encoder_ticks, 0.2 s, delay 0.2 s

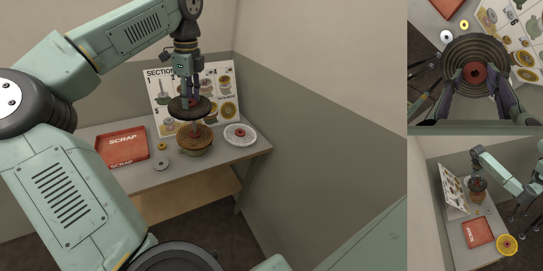R joints -28 120 72 89 59 106 -113, 656 -195 1058, 0 0 -100, 68 -73 0, 48. Torso joints 580. Camera 230 -37 1314, 66 -32 -68, -44 -90 0
1726,3414,2867,3063,2720,3254,760,48,580

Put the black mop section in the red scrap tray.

1633,3385,2854,3031,2755,3285,883,38,580
